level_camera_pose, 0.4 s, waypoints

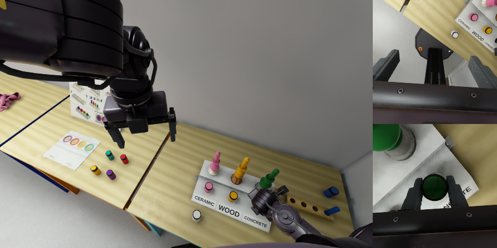R 322 759 202, 33 92 20, 53 0 -85, 36. L -94 315 231, 0 100 0, 99 0 16, 110. Base. Camera 1651, 0 75 66, 100 0 0
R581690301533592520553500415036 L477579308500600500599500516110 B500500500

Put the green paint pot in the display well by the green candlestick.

R581692301532592520553500415028
